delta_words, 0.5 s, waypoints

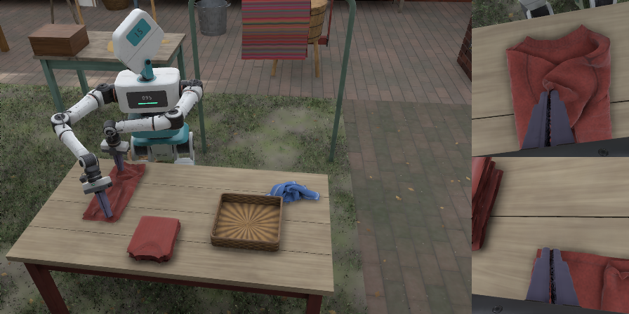R -616 1288 1295, 28 84 -46, -91 38 14, 4. L -627 1266 1607, -3 100 9, 99 5 -15, 3. Base. Camera 2106, -2 60 80, 100 3 0

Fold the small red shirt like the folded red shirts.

R left 6 down 8 ccw 1 tipright 3 open 2 L left 15 down 24 away 1 tipaway 1 open 2 B500500500
